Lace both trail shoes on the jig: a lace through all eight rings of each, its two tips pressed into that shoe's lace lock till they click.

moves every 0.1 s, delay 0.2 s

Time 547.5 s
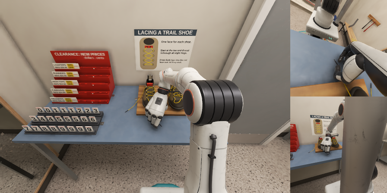C540 R521649366500600500455500411004t524548655i526585657m509562605r486557594l470555584e538548302

R500504499
hold
Ri499501501
hold
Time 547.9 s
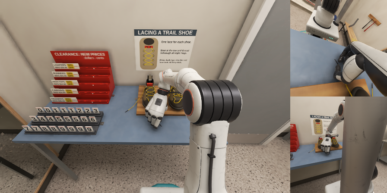C540 R521650366500600500455500411003t524548654i525584656m509562605r486557594l470555584e538548302

Ri499501502
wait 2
Rt500505500i500497501
Ri500496501
hold
Rt500503500i500497501
Ri500497501
Rt500502501i500497502
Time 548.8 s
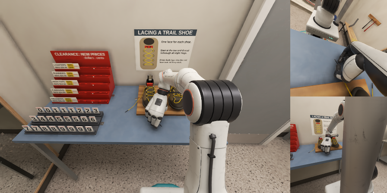C540 R521650366500600500455500411000t524553654i526580655m509562605r486557594l470555584e538548302

Rt500503501i500497502
Rt500503501i500497502
Rt500504500i500496501
R501503500t500500499i500501501
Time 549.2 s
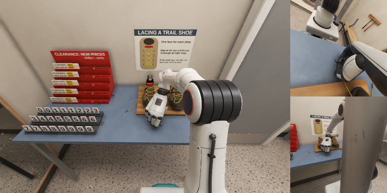C540 R521650366500600500455500411000t524556655i526576656m509562605r486557594l470555584e538548302

Rt501504498i501497499m500500499r500500499l500500499
Rm500500497r500500497l500500498
Rm500500496l500501497
Rt500505498i500496499r500500497
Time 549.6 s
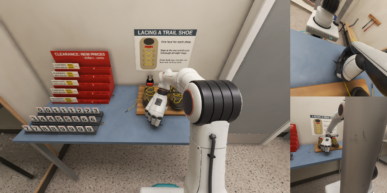C540 R521650366500600500455500411000t525557654i527576656m509562605r486557593l470555584e538548302

Rm500500497r500501497l501501498
Ri501495498l501500498
Rt501506497i501494498m500500498r500501498
hold
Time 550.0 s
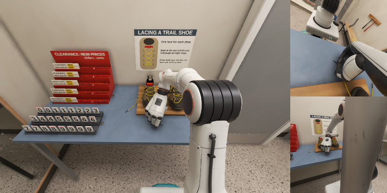C540 R521650366500600500455500411000t524557654i527576656m509562600r486558589l470557581e538548302

Rt501507497i501493498m500500498r500500498l500500499
hold
R501501500t501509496i501492497m500500498l500501498
R501498500
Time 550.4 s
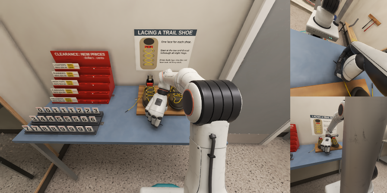C540 R521650366500600500455500411000t524557654i527575656m509562598r486558587l470556579e538548302

R502492498t501510495i501491495m500501498r500501498
R503486496
R503487495t502511494i502490494l501500499
R502493497
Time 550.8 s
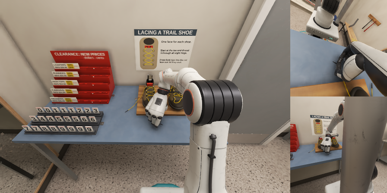C540 R522648365500600500455500411000t524557655i526575656m509562596r486559586l469557578e538547300

Rt502513494i502489494m500500499r499501499l500500499
hold
Rt503514493i503488493m500500498r499501498l500500499
R501496501501492499500t503515492i503486492
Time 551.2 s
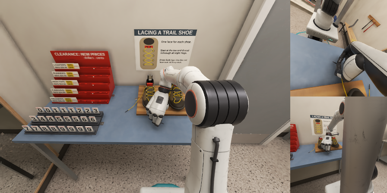C540 R522645364500600500455500411000t524558655i526575657m509563595r486559584l469558577e538547299

R501489505503477498500
R501484507504464497500t501516491i500485491m500500499r500500499l501501499
R501480509505457496500
R502479511506453495500t502517490i501484490m500500498r500501498l501501499
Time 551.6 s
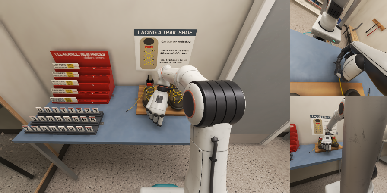C540 R523642366501600503477503403000t525558655i529575657m509563593r485560583l469558576e535547300

R502479511505452494500
R503478511504451494500t503518489i503482489l500500499
R504477511504450494500
R504477512503450494500t503519488i503481488m500501499r500500499l500500499
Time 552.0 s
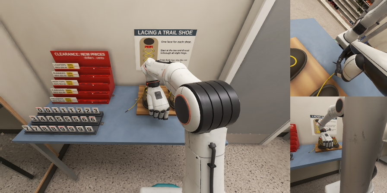C540 R523633372501599512546510412000t524558655i527575657m509563591r486560582l469559574e530544292

R504477513501451494500
R504478513500452493500t503521488m500501498r500501498l501501499
R504477513500452493500
R504477514499453493500
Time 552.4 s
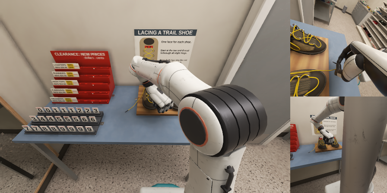C540 R525624378498599515594506468000t524558655i527575657m509564590r486560581l469559573e532540279

R503477515498454491500i503480487
R501480516496458488500
R498482517495463485500
R496484518495468481500
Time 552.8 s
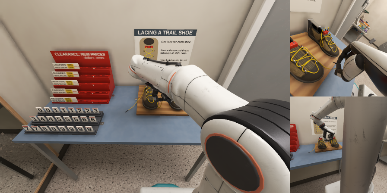C540 R526614384502600510593494537000t524558655i527575657m509564589r486561580l469560573e537537267

R494486520495471476500
R491489522494474471500
R489489524493474465500
R488491525494475462500
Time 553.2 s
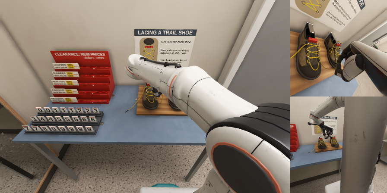C540 R525607393531595506560475576000t524558655i527575657m509564589r486561580l469560573e534538270

R489492526494474459500
R490492525493473459500
R491492524493473459500
R493494524493474460500
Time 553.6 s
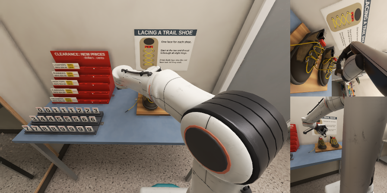C540 R522602404575564517508465593000t524558655i527575657m509564589r486561580l469560573e528540278

R495495522494475463500
R495498522495480470500
R492503523496486479500
R490509525498491489500
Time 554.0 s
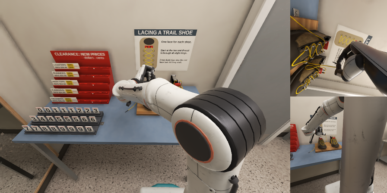C540 R519597416588517544458486590000t524558655i527575657m509564589r486561580l469560573e527541280

R488512526
R490515521
R494517512
R498513504
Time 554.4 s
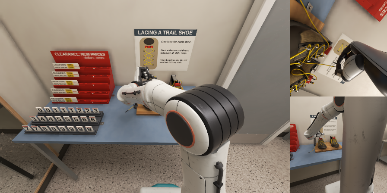C540 R514600428585506552448495586000t524558655i527575657m509564589r486561580l469560573e523544289

hold
R501500499
hold
hold
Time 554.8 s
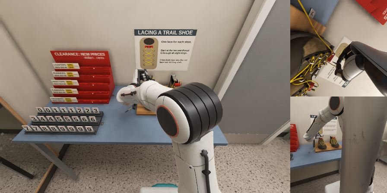C540 R513605430585506552448495585000t524558655i527575657m509564589r486561580l469560573e521545292

hold
hold
hold
hold
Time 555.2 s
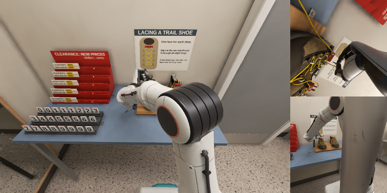C540 R513605430585506553448495585000t524558655i527575657m509564589r486561580l469560573e522545291

hold
hold
hold
hold
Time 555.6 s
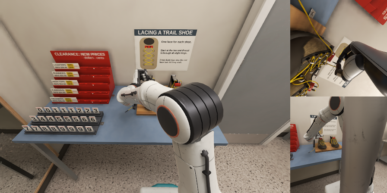C540 R513605430585506553448495585000t524558655i527575657m509564589r486561580l469560573e522545291

hold
hold
hold
R499502499505500500500
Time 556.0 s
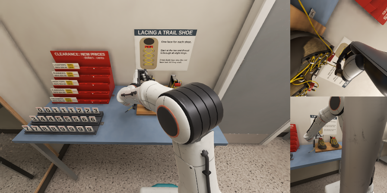C540 R513605430585506553448495585000t524558655i527575657m509564589r486561580l469560573e522545291

R498504499508500500500
R498503499506500499500
R500500499
hold
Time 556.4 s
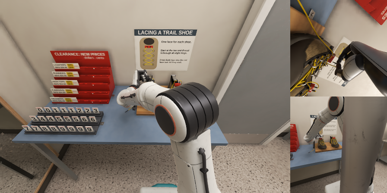C540 R512606430585502553448489584000t524558655i527575657m509564589r486561580l469560573e520547294

hold
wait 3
R502498499
hold
R502499499
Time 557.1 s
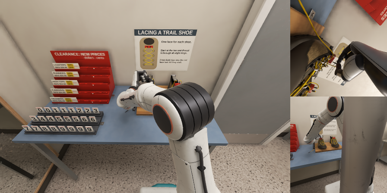C540 R512606430585501553448488584000t524558655i527575657m509564589r486561580l469560573e520547294

hold
hold
R501501499
R500503499499500501500
R500505499
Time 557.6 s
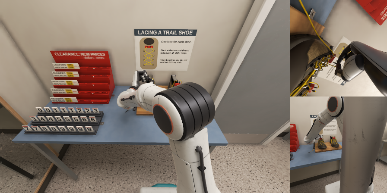C540 R512606430585501553448488584000t524558655i527575657m509564589r486561580l469560573e520547294

R501505499
hold
hold
hold
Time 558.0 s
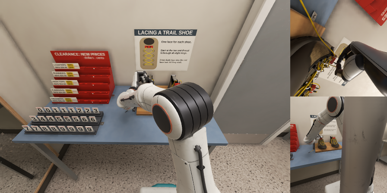C540 R512608430585502553448489584000t523558655i527575657m509564589r486561580l469560573e519547295

R501504499
R501507498
R502509498
R502510499
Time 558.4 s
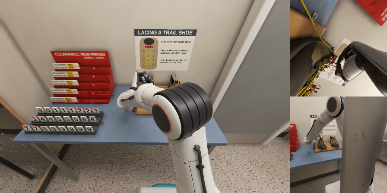C540 R512609430585502553448488584000t523559655i527575658m509564589r486561580l469560573e519548295

hold
hold
hold
R502501499
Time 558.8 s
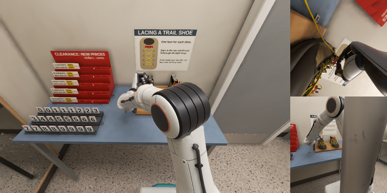C540 R512610430585502553448488584000t523559655i527575658m509564589r486561580l469560573e519548296

R502498499
R501497499
hold
hold
Rt504518489i503482488m500499501r500500501
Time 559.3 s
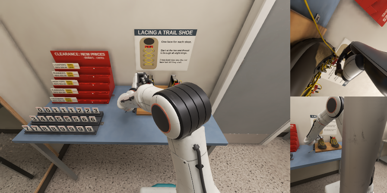C540 R512610430585502553448489585000t523558655i527575658m509564589r486561580l469560573e519548295

Rt502507494i501493494m500498507r500498505l500500503
Rt501495498i499505498m499499508r500495508l502496507
Rt501490499i498510499m499498511r500498507l502495508
R501498499t501489501i498511501m500500506r500499504l501498508
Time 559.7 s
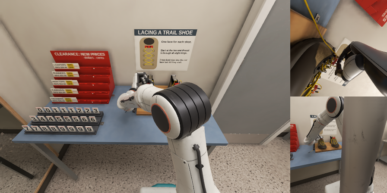C540 R512610430585502553448489584000t524557654i527576656m509562595r486558585l469558576e519548295

Rt500494501i499506501m500500503r500500503l500500505
Ri500501500m500500503r500500503l500500502
Ri500499500m500500503r500500503l500500501
R496500496m500500503r500500503l500500501
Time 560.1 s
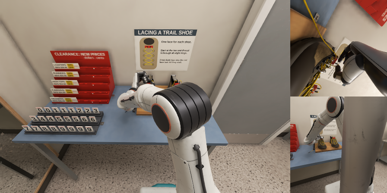C540 R512610430585502553448489584004t524548655i525586657m509562602r486557590l470555584e519548295

R488500491m500501502
R482497485
R481491479m500500501r500500501
R482486475
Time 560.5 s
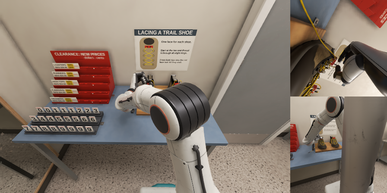C540 R507610427585502553447489584004t524548654i525585657m509562605r486557593l470555585e518547294

R482482472
R484483473
R488486479
R493491486
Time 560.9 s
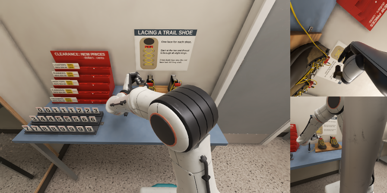C540 R499603416584502554447489584004t524548654i525585657m509562605r486557594l470555585e518544286

R498495494
hold
hold
R502500499
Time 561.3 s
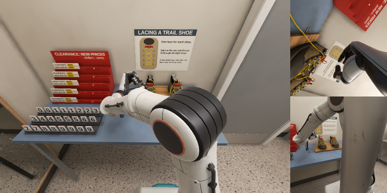C540 R497601412585502553447489584004t524548654i525585657m509562605r486557594l470555585e519543284

R497503495496499506500
R490508489489498516500
R484511484483497524500
R482513482480496527500
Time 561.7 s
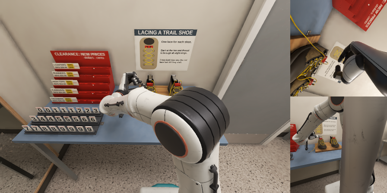C540 R495604410583515553448490585004t524548654i525585657m509562605r486557594l470555585e521542281

R482514483480496528500
R484513485482496527500
R487511487484496525500
R489511488484497523500
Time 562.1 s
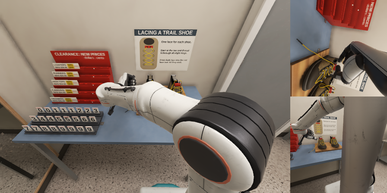C540 R486613403566559547446494584004t524548654i525585657m509562605r486557594l470555585e528539273

R489511489485497522500
R490510490486497521500
R492510491487498519500
R493510492488498518500
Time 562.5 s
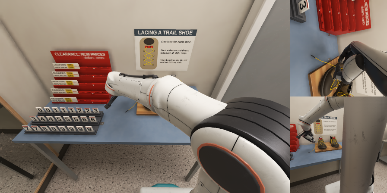C540 R479620397541585533444495582004t524548654i525585657m509562605r486557594l470555585e533538270

R493510492488498517500
R494510493489498517500
R493515494488498517500
R494519495487498516500
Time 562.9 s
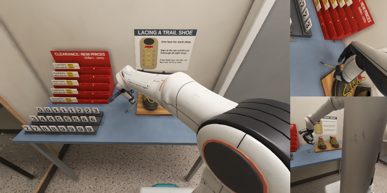C540 R474625393518597518442496581004t524548654i525585657m509562605r486557594l470555585e534538270

R496524499489499512500
R499531505492500507500
R501535506495500503500
R502532503
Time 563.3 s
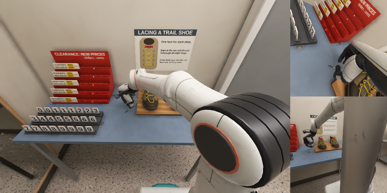C540 R471636392501600502441499581004t524548654i525585657m509562605r486557594l470555585e533539277

R501520499
R501508498500500501500
hold
hold
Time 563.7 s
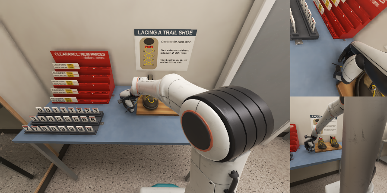C540 R471646393500600500441500580004t524548654i525585657m509562605r486557594l470555585e531541282

hold
hold
R502502502500494500500
R503504504500489500500
R502505503500492500500
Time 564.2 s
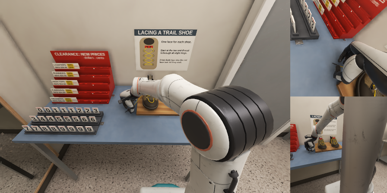C540 R471646393500600500438500578004t524548654i525585657m509562605r486557594l470555585e531541283

R501504500
R501505499
R501505499
R501503499
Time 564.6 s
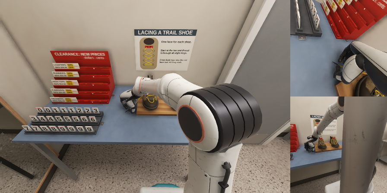C540 R471649394500600500432500573004t524548654i525585657m509562605r486557594l470555585e531542286

R501501499
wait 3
Rt500505500i500496501
hold
Ri500496501
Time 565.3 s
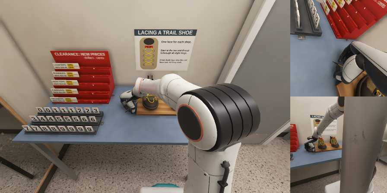C540 R471649394500600500432500574002t524549654i525584656m509562605r486557594l470555585e530542286

Rt500503500i500496500
Rt500503500i501495500
Rt500503500
Rt500504500i500496501
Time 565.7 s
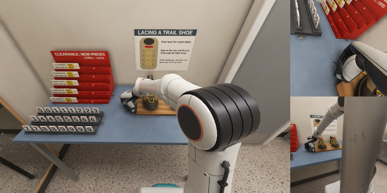C540 R471649394500600500432500574000t524554655i526578656m509561605r486557594l470555585e530542286

Rt500504500
R501499498t500500499i500500501
R501496498t501507496i501494496m500500498r500500498l501500498
R500491498t502514492i503487492m500499495r500500496l501500496
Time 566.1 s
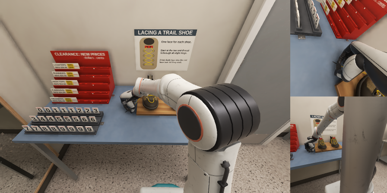C540 R471649394500600500432500574000t524557655i526575657m509561605r486557594l470555585e531542286

R498485497t503520489i504482488r500500496
R497486496m500500495r500500496l501501496
Rm500500495r500500496l501501496
R500497499r500500496
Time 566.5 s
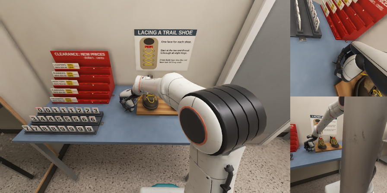C540 R470645393500600500432500574000t524558654i527575656m509561600r486557589l470556581e531541284

Ri504482489m500500496r500501496l500501497
Rm500500496r499501496l500501497
hold
Ri504481488m500501496r499501497l500501497
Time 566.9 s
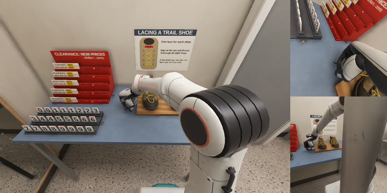C540 R470644393500600500432500574000t523558655i526575657m509561594r486557584l470557576e531541283

hold
R500499500
Rt504520489m500502498r500502498l500501499
hold
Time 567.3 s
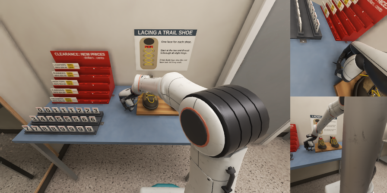C540 R470644393500600500432500574000t523558655i527575657m509562590r486558581l469558573e531541284

hold
R509486497501502500500r500502499
R517471495502503500500
R524456492502504501500
R527452491502505500500
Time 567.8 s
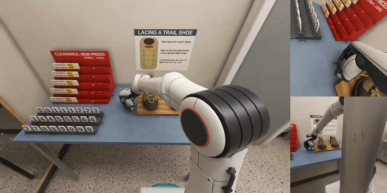C540 R472641393500600501434499575000t523558655i527575657m509564589r486561579l469559573e533540279

R527454493502505499500
R522461494502504497500
R518467498504504494500
R515473501507504490500
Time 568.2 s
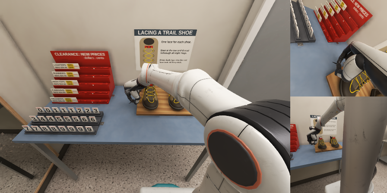C540 R483621390500600505439496579000t523558655i527575657m509564589r486561579l469559573e538537266

R511479505509503486500
R509481508511503484500
R506486510513503482500
R504491511513503482500
